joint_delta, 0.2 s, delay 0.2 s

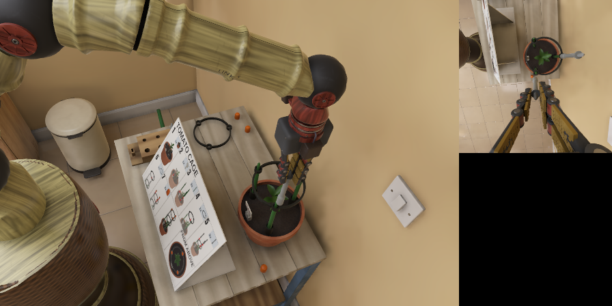R joints 42 21 15 75 1 68 73, 516 -437 1154, 1 0 -100, 90 -43 0, 16. Torso joints 250. Base. Camera 104 -633 1838, 42 39 -82, 72 -70 4

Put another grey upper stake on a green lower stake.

R490502511510500478509484 B500500500
